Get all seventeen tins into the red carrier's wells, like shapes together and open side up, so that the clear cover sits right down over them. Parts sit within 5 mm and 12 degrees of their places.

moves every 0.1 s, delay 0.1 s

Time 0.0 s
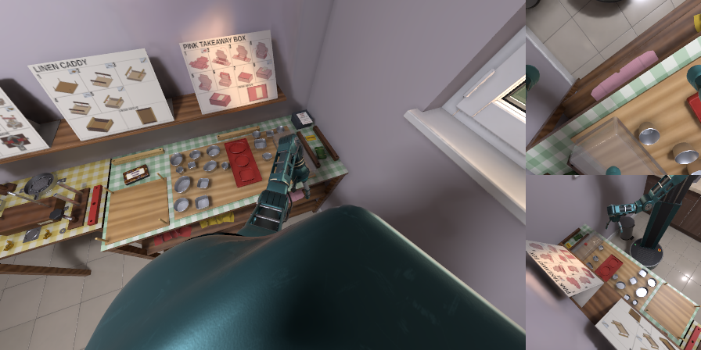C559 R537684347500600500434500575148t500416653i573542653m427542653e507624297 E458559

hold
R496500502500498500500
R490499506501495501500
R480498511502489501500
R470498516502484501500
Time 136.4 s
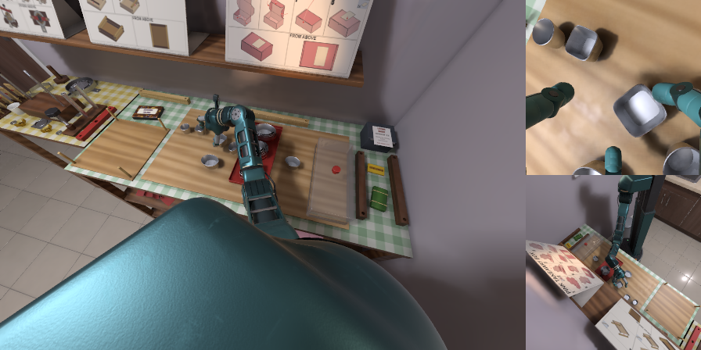C559 R448640391463586534584547474086t500449653i544525653m456526653e496617304 E549559

R500502507491508501500
R500504505491507501500
R500503505493505501500
R501503504495504500500
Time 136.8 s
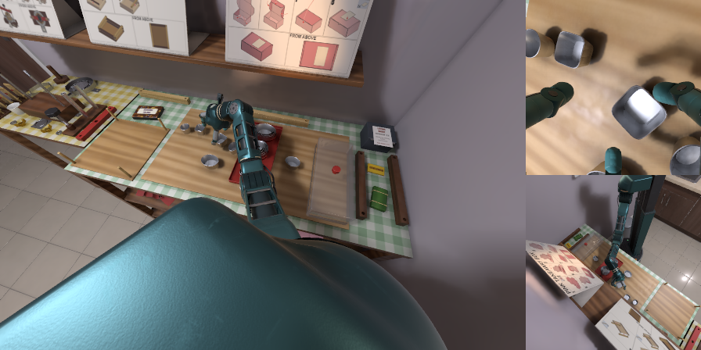C559 R448641393464590525579544457087t500449653i545526653m455526653e495612308 E549559

R501501502497503500500
hold
hold
hold
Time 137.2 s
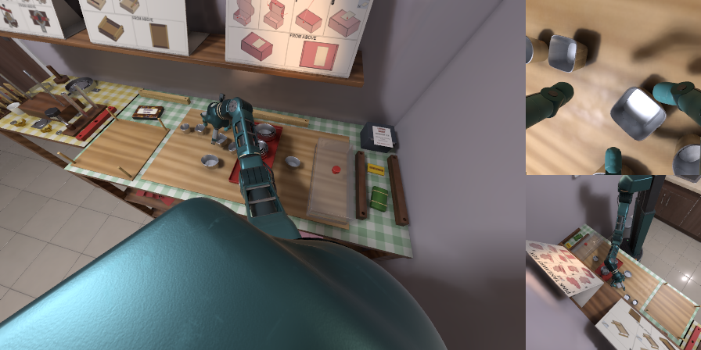C559 R448642394464591522577542452087t500449653i545526653m455526653e495610309 E549559

R500510500t500503500i498499500m502499500
R500519500t500508500i493496500m507496500
R500518499500501500500t500512500i490494500m510494500
R500511500t500512500i490494500m510494500
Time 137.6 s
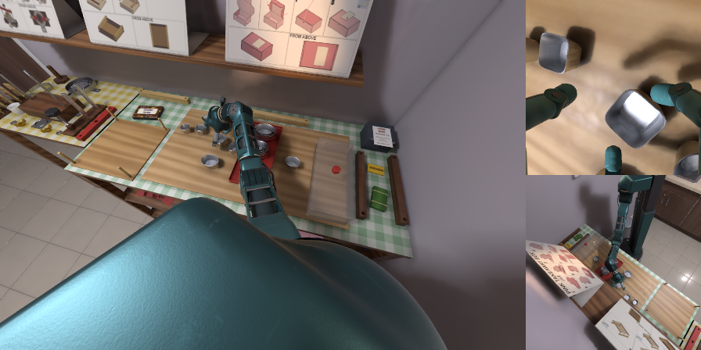C559 R448647394464591522577542452077t500454653i541524653m459524653e495610309 E549559

R500506499t500503499i497498499m503498499
Rt500507498i492495498m508495498
R500500500t500502500i499500500m503498500
Rt500505499i495497499m505497499
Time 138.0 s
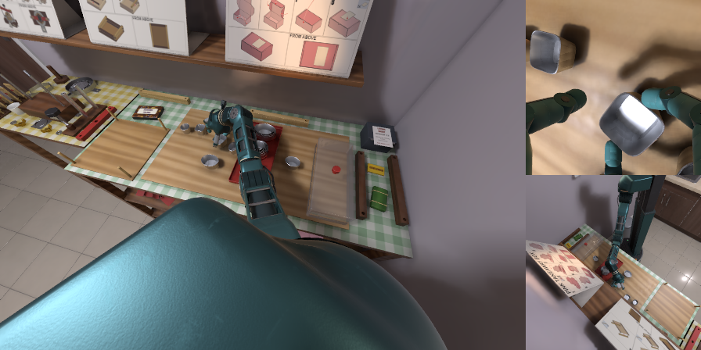C559 R448649394465591523577542451060t500464652i534519652m466520652e495612308 E549559

Rt500507499i490494498m510494498
R500498500t500510497i485492496m514492496
R502490498500499500500t500506498i487493496m512493496
R504481495t500493502i498499501m502499501
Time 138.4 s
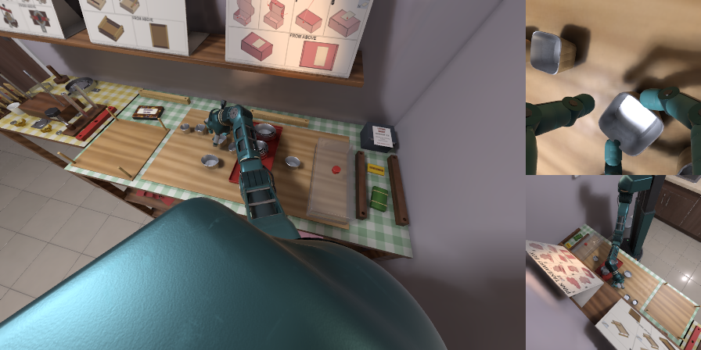C559 R448649394464591522577542451053t500472650i533519652m467519652e495612308 E549559

R510475488500497500500
R517473480500495500500
R525480472500493500500m504498499
R530488466499491500500i496498499
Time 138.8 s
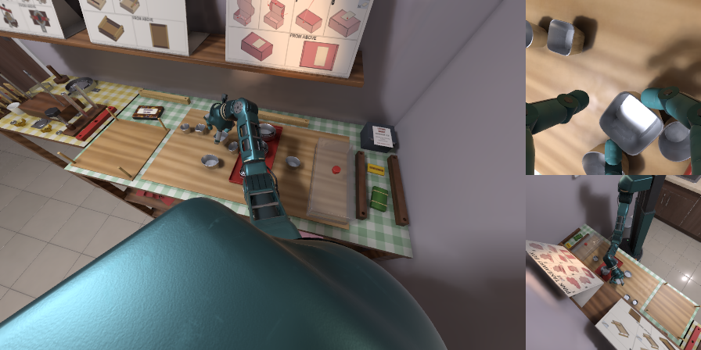C559 R453638387463591521579542456060t500464653i534520654m466520653e498614306 E549559

R534493461499489500500i495497499m505497499
R536494459499489500500i495497498
R536494458499489500500m505497499
R536495458499489500500i494497498
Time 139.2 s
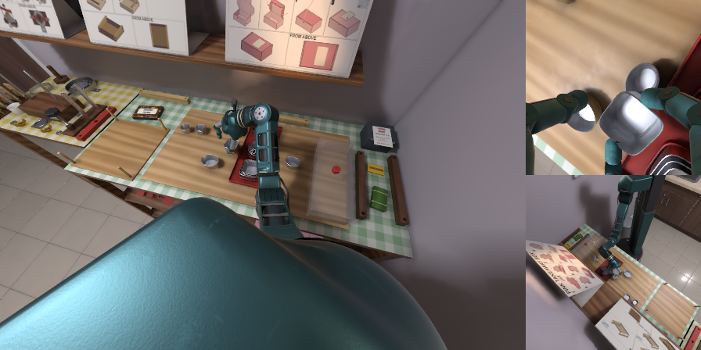C559 R468634370461590516585543468059t500464653i534519653m466519653e506623300 E549559

R535498460499489500500m506497498
R532500464499490500500
R524500472499492500500i494496498m507496498
R516500480498494500500
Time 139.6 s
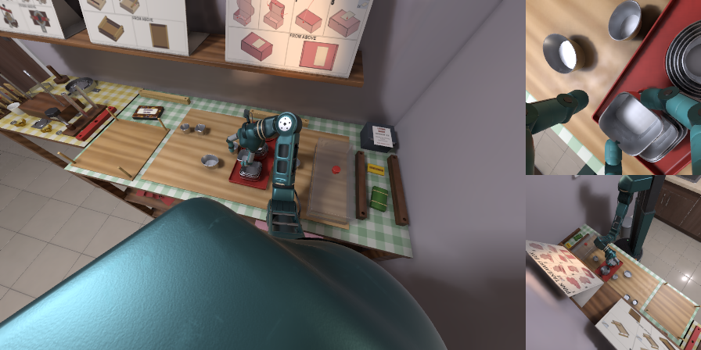C559 R480633355459590511588543480059t500464653i533519653m466519653e514628293 E549559

R508500490i493496498
Rm507496498
Rm508495498
R500500500i492496499
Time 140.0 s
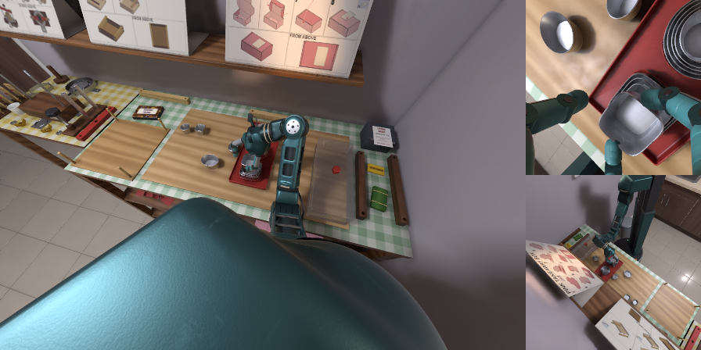C559 R484633350458591507589543484059t500464653i533519652m467519653e516629291 E549559

R500501500
R502508499i492495498m509495498
R503514498500502500500i491495498
R502516498
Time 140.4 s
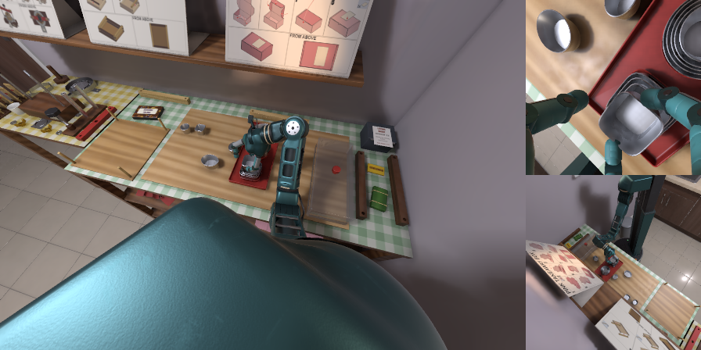C559 R485636350458591507589542483059t500464653i533519653m467519653e516630291 E549559

R501515499m509495498
R500512500i490495498m510494498
R499508502
R498504503
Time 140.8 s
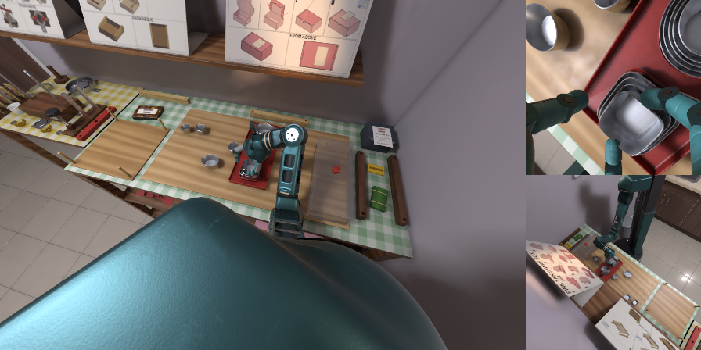C559 R485641349458591508589542482058t500464653i533519653m467519653e516632287 E549559

R498501503i490494497
Ri489494497m510494497
R500500500m511494497
hold
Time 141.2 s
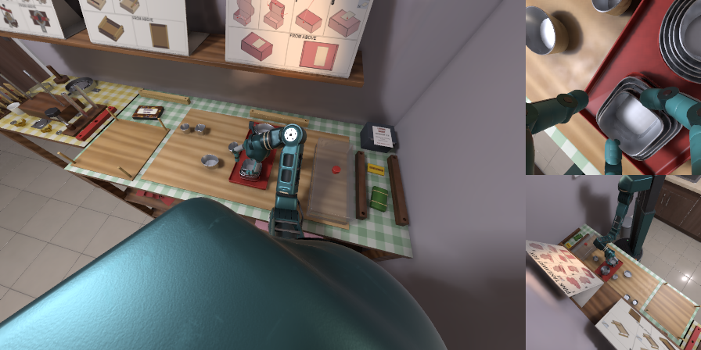C559 R484642350458591508589542482058t500464653i533519653m467519653e516632287 E549559

Ri489493497
Rt500497500i491495497m509495497
R500499500t500491500i496498498m503498498
R500498500t500486500i503501498m497502498
R500496500t500484500i509505499m490506499
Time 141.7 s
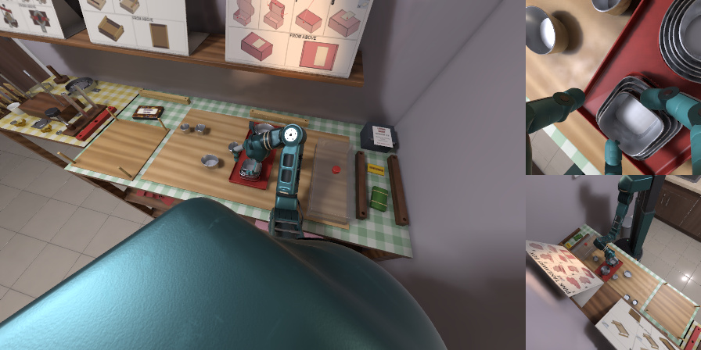C559 R484642350458591508589542482063t500458653i534519652m466519652e516632287 E549559

R499495500i512507500m488507500
R495493501500502500500i511507501m489506501
R488492503501504501500i508504501m493504501
R477495506501508501500
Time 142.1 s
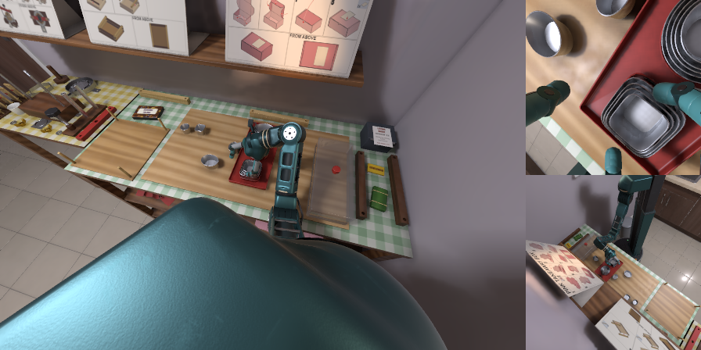C559 R483639351458590509588543480091t500445653i545526652m454526652e515632288 E549559

R468500509500511502500
R460502511501514502500
R455504512501516502500
R452504512502517503500
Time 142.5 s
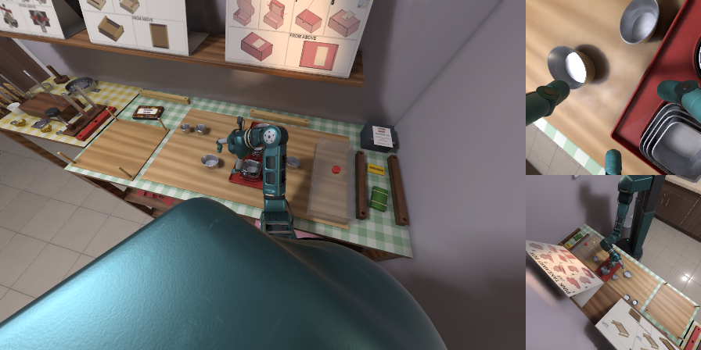C559 R468639355459589517583545466094t500445653i548528653m452528653e509633286 E549559

R453503513502517503500
R456504512502516502500
R461503511502514502500
R471502508502511502500
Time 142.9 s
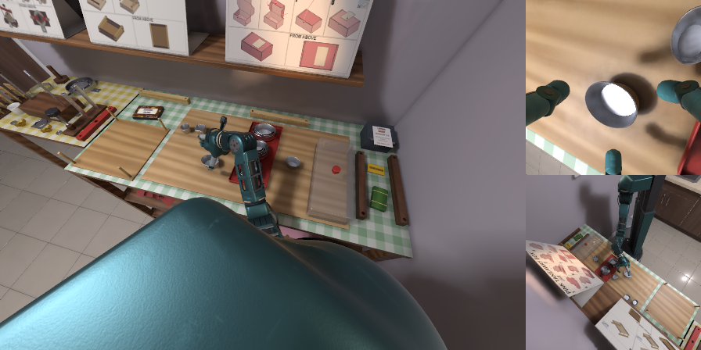C559 R449641361461588528571548448094t500445653i548528653m452528653e499635283 E549559

R481502505502508501500
R490501502
hold
hold
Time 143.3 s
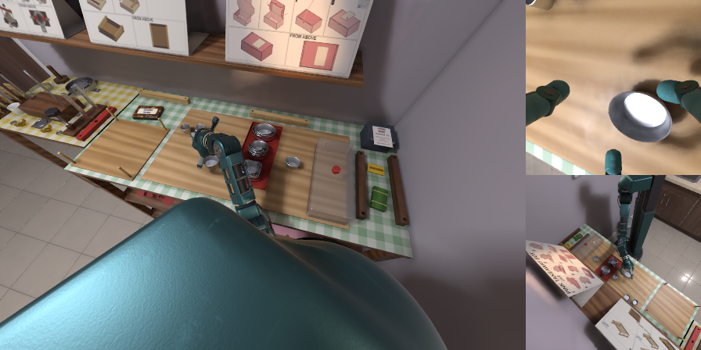C559 R441641364463587533565550442094t500445653i548528653m452528653e494635281 E549559

hold
R499510500500498501500t500505500i495497500m505497500
R498519499500497501500t500511500i491495500m510494500
R499518499t500512500i490494500m510494500
R500511500t500511500i490494500m510494500
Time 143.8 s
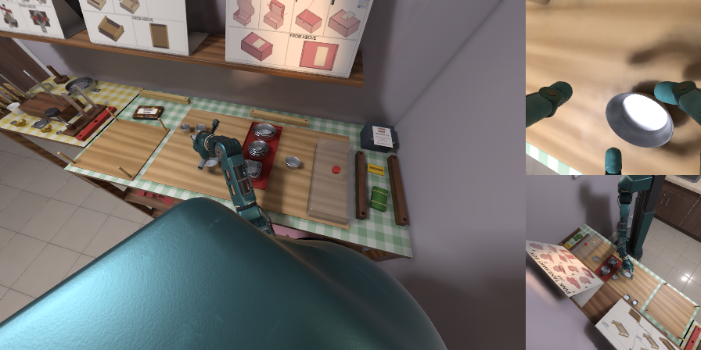C559 R441646364462586532566550444085t500450653i544525653m456525653e494635280 E549559

R500506500t500504499i495497499m505497499
Rt500506499i491495498m509495498
Rt500509497i486492496m514492496
hold
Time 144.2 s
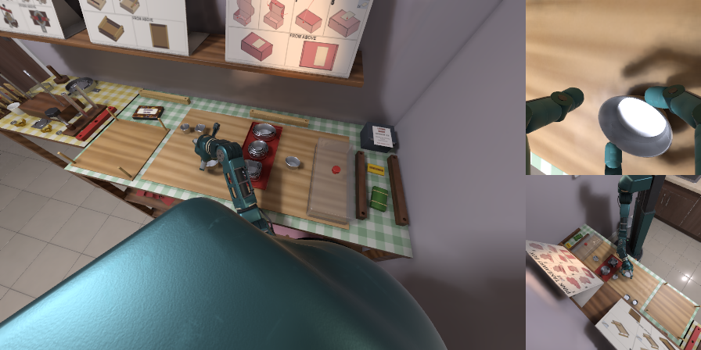C559 R441649364461586532566550444067t500460652i537521652m463521652e495636279 E549559

Rt500505499
R500498500t500501500i488493497m512493497
R502492502t500498501i489494498m511494498
R506485505t500493503i497498501m502499501
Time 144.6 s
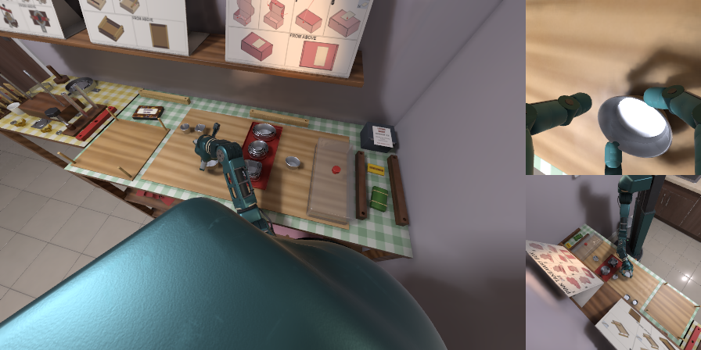C559 R441649363462586532566550444061t500468650i536521652m464521652e495636279 E549559

R516481511500499500500t500494502m503498501
R525479518t500496501i496498500
R532479523500498500500i495497499m505497499
R536482526i494497499
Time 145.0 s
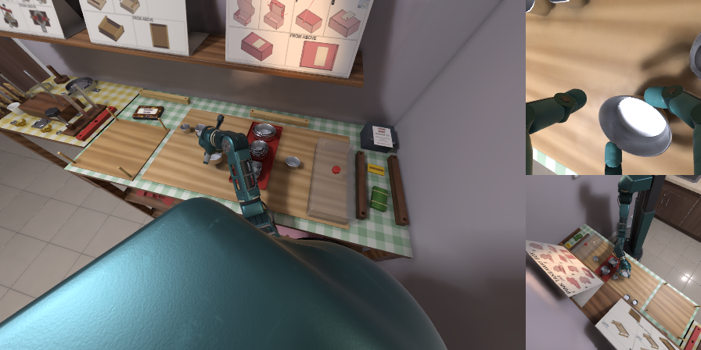C559 R447641368461586532566550445066t500462652i537521653m463521653e497633285 E549559

R538486528500498500500m506496499
R539490529500498500500i493496499
R540491529500498500500m507496499
R540492529500498499500i492496498m507496498
